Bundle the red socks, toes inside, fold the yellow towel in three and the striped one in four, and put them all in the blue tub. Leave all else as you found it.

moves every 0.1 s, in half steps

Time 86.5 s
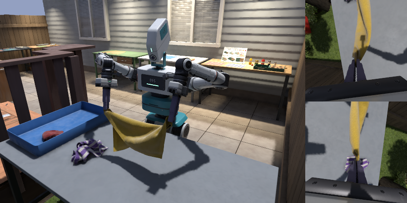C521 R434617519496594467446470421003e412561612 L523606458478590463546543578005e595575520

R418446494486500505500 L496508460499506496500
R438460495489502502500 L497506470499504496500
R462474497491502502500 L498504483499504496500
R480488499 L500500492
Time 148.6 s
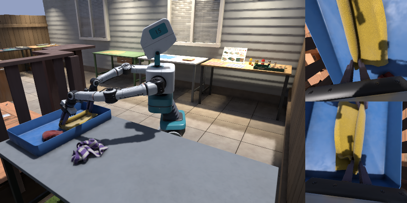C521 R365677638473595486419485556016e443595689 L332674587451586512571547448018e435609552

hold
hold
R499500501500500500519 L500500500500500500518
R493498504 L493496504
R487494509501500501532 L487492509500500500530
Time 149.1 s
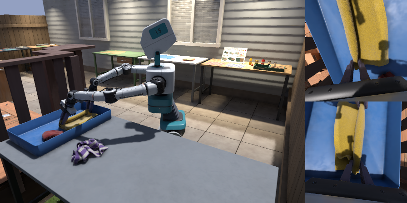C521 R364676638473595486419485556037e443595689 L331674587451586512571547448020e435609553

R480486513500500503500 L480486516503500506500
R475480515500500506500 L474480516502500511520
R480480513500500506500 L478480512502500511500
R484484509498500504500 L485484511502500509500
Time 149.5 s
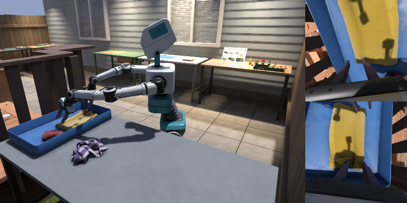C521 R360672641470594486419482556049e443595689 L327670591445583513568553449050e434608556

R491490505 L493492504
hold
R500500500
hold
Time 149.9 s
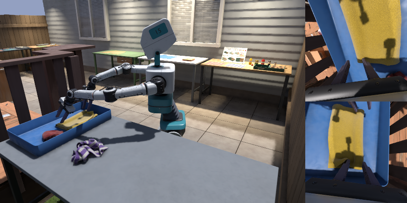C521 R359672642469594486419482556049e443595690 L326669591445582514567554449050e434608556

L500500500
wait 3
R500498500 L500498500
R503490503 L501488499
R507480505501500499500 L507472496500500497500
R511462506502500496500 L515454489497500494500
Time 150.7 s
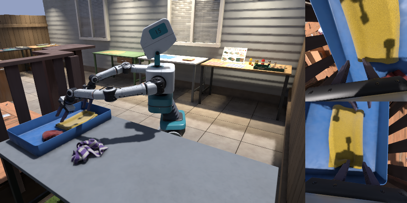C521 R360670642469594486419482556049e443593691 L327667590445583514568553449050e434606555

R515446502503500494500e506464500 L522442488496500490500
R516434496502500496500e507456499 L528440483496500487500
R517434489e506458497 L531446480496500487500
R513448491500500497500 L523460484496500490500
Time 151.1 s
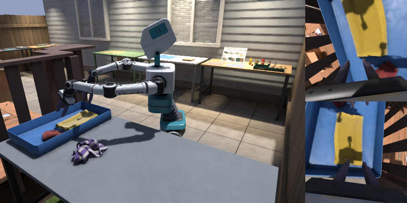C521 R363656642472595487419484556049e445584691 L332654587452587511572546448050e435599552

R507466493 L516476491499500493500
R503486497 L507488496
R501496499
L500500500
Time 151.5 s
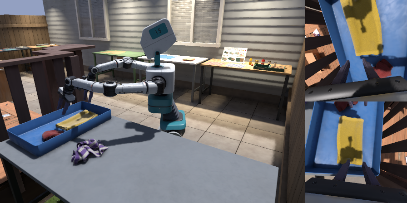C521 R364652641473595487419484556049e445582690 L334651585455589511573544448050e435597552

hold
R501500501 L501502501
R507500513499508499500 L509500513500498497500
R513498529496518496500 L520500531502494493497
R525498551493530490500 L539498557503490489500
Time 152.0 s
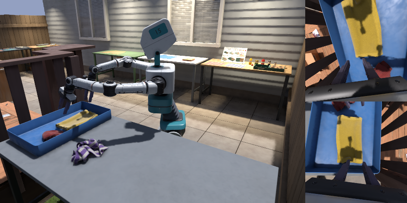C521 R365652642473596488421486560049e446580694 L336651587456589511574543449050e435596552

R534498569493542487497 L553498576503488486500e496484517
R539496578494550484500 L563496586504486483500e495482527
R543496582494552484500 L565498592505484482497e493484536
R543498585495554483500 L567500593505482482500
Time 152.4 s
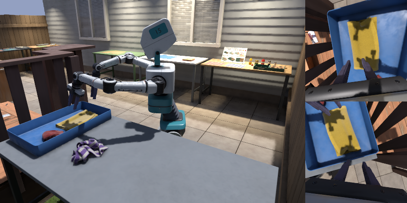C521 R374651660480597491448497585045e449573708 L349650607466594509585535460044e434593558

R543496585496554484497 L567498593504482480500
R543494582496554484500 L565496592502482482500
R542496584498554486500 L567496593502482482496
R542496584501554486500 L567498593502484482500
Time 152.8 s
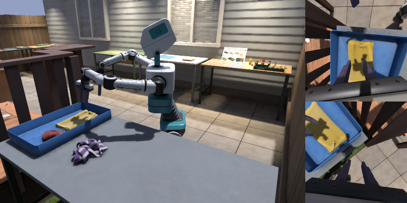C521 R383650679488599495487504599042e455569721 L364649628478597507593523473040e432591570

R542496584501554486496e526496552 L565498592502484482500
R541496580502552487500e526508555 L561498588501482483500
R538498574502548490500e526506549 L559498582501484486500
R527498556502536493500 L544500563500488489500
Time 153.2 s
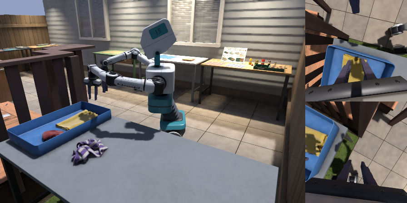C521 R391649694494600498522503597038e461569733 L376649645489599506598512484040e433590586

R517498536502524493500 L528498539500492492497
R508498517502512496500 L513500518
hold
hold
